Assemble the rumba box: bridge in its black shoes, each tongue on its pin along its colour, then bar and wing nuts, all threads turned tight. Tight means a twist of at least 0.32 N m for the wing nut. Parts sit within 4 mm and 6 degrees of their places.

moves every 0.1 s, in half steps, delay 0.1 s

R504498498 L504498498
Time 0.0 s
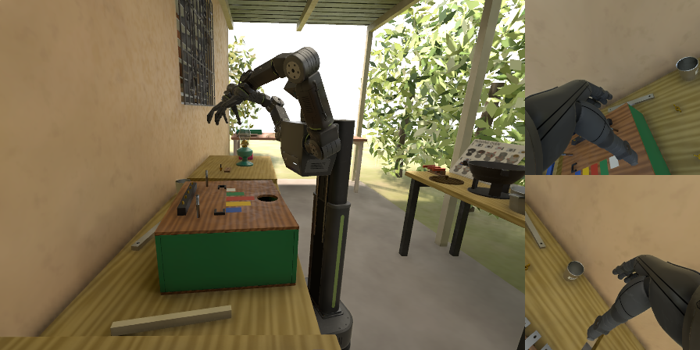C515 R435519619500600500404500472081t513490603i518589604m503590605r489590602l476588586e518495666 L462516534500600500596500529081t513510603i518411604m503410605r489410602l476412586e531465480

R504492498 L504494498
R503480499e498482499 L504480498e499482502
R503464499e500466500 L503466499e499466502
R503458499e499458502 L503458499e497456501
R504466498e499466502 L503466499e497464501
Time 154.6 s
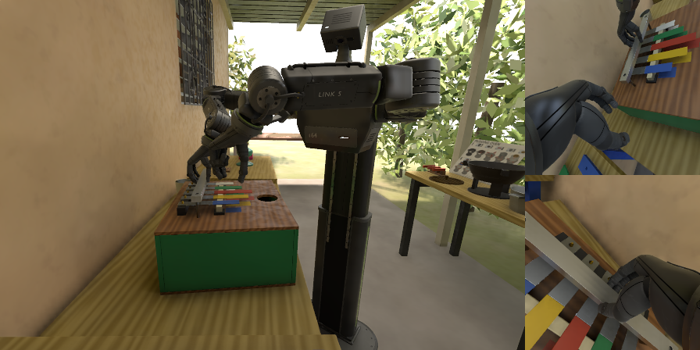C515 R448560458515599502403515483022t513519604i517554605m504553605r489552603l477550592e449491533 L482537388500600500583500445041t513488604i520434605m506435605r492466555l482468550e573489386

R502530501
R503526502
R503518502
hold
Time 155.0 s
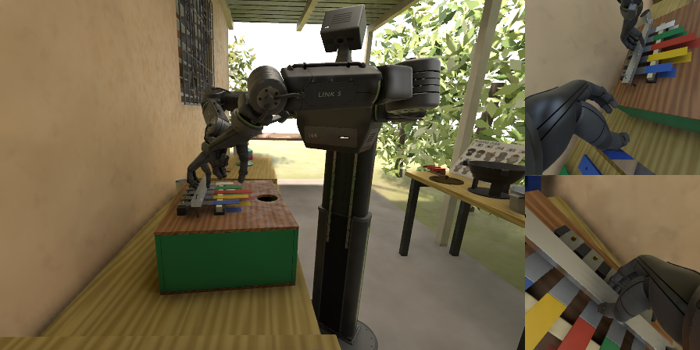C515 R448565458515599501403515483021t513519604i517553605m504553604r489552602l477550592e449493532 L482536388500600500583500445041t513488604i520434605m506435605r492466555l482468550e573489386

hold
R503500499500500500500
hold
hold
R503498502t500514497i500493498m500496499r501497499
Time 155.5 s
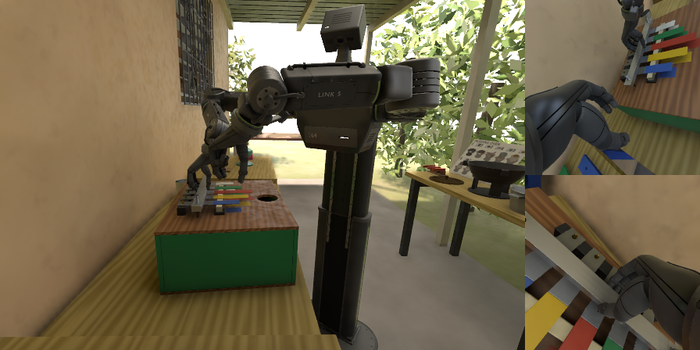C515 R448566458515599502403515483022t513519605i517553605m504553604r489552602l477550592e449493532 L482537388500600500583500445041t513488604i520434605m506435605r492466555l482468550e573489386

Rt499500500i500499500m500499500r500499500
Rt500499500i500501500m500501500r500501500l500501500
Rt500499500i500502500m500502500r500502500l500502500
Rt500499500i500502500m500503500r500503500l500503500
Rt500498500i500503500m500503500r500503500l500504500
Rt500494499i500509500m500509500r500510500l500510500
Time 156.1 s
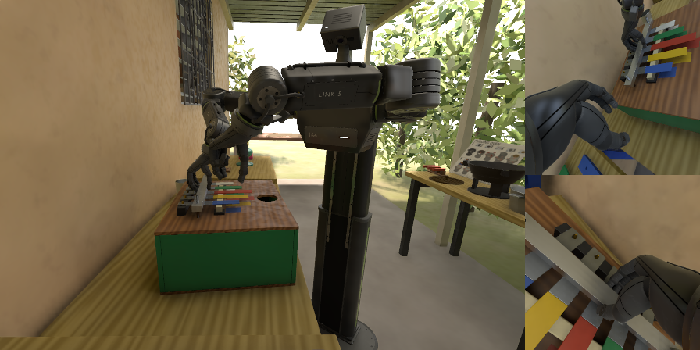C515 R448566458515599502403515483027t513516605i518556606m504556605r489554602l476553592e449493532 L482537388500600500583500445041t513488604i520434605m506435605r492466555l482468550e573489386

Rt500492500i500513500m500512501r500514500l500517500
R503498499t500494500
Rt500498500i500509500m500506500r500507500l501507500
Ri500506500m500504500l501503500
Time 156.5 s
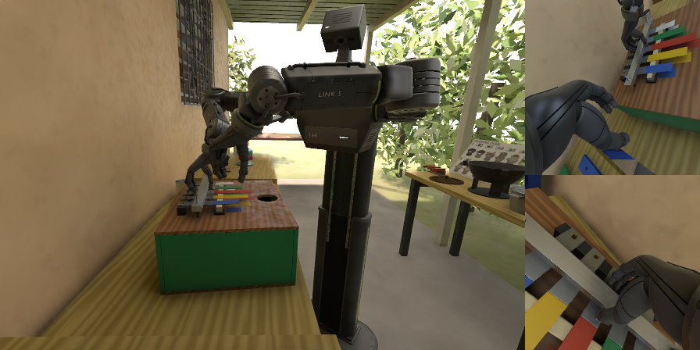C515 R448566458515599501403515483044t513509605i518566605m504566605r489567603l476568592e449493532 L482537388500600500583500445041t513488604i520434605m506435605r492466555l482468550e573489386

hold
Ri500504500m500501500
Rl500501500
R502498501
R502494501501500503500
R503482502500500507500i500502500
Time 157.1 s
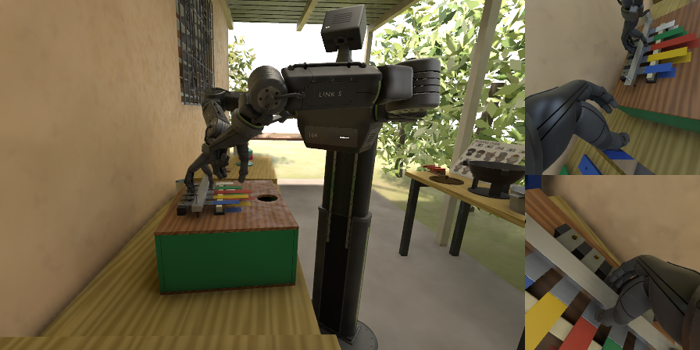C515 R448566458515599501403515483048t513509604i517570605m504569605r489570603l477572592e449493532 L482537388500600500583500445041t513488604i520434605m506435605r492466555l482468550e573489386

R504468500499500513500i500499500
R507458500497500517500i500497500e500474496
R507452500498500520500e502454485
R506456501498500520500e503444483
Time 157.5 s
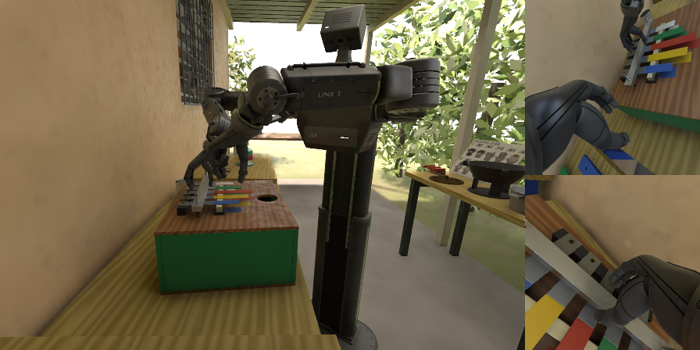C515 R448561458508600501402508483048t513509604i517570605m504569605r489570603l477572592e449490531 L482537388500600500583500445041t513488604i520434605m506435605r492466555l482468550e573489386

R504464500498500515500e504452481
R503476502499500509500e504466486
hold
hold
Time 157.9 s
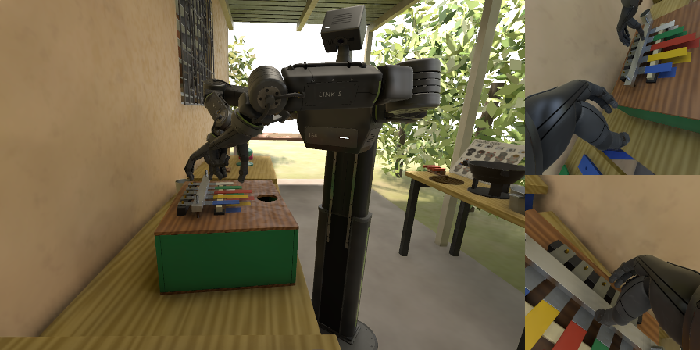C515 R448556458501600500401501483048t513509604i517569605m504569605r489570603l477572592e449484530 L482536388500600500583500445041t513488604i520434605m506435605r492466555l482468550e573489386

hold
hold
hold
Lt500502501i499497501m499504499
Lt500509501i497489501m499517490
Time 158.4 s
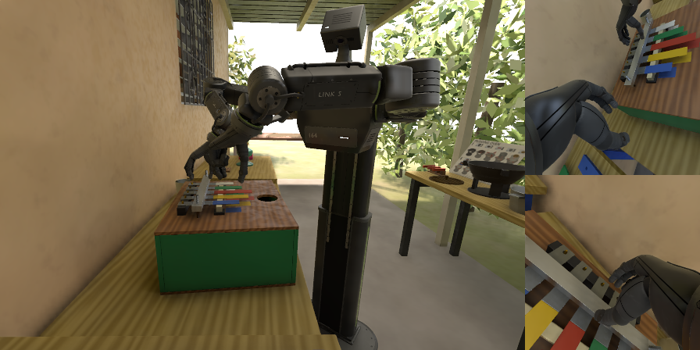C515 R448556458500600500401500483048t513509604i517569605m504569605r489570603l477572592e449483530 L482537388500600500583500445041t513488604i520434605m506435605r492466555l482468550e573489386

Lt500517500i495482500m499527474
Lt500519498i495482498m500522465
Lt500515498i495488498m501512472
Lm501501485
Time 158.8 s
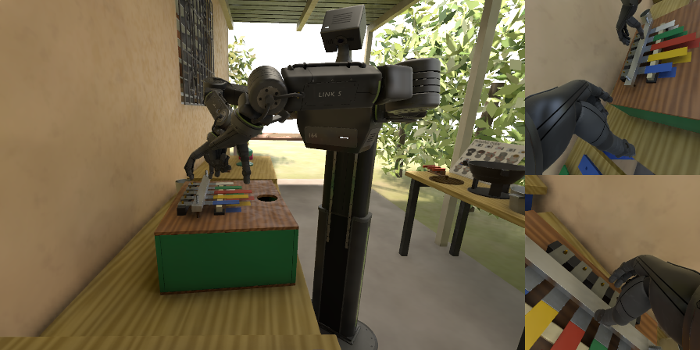C515 R448556458500600500401500483048t513509604i517569605m504569605r489570603l477572592e449483530 L482537388500600500583500445058t513508604i514412604m505463570r492466555l482468550e573489386

Lm500501493
Lm500500496
hold
hold
Rt500497501i500504501m500494498r500498499
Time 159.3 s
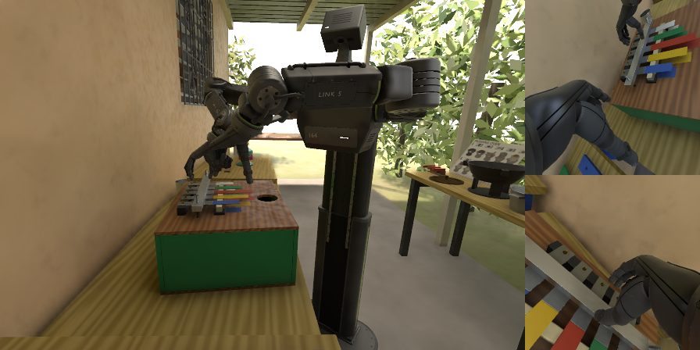C515 R448556458500600500401500483048t513509604i517569605m504569605r489570603l477572592e449483530 L482537388500600500583500445061t513511603i513413604m505463562r492466555l482468550e573489386

Rt500490501i498511501m500479488r501484493l501491500
Rt500484500i496516499m501470472r501470479l504471492
Rt500484498i496514497m501477466r502468461l505463474
Rm501488471r504482462l504473462
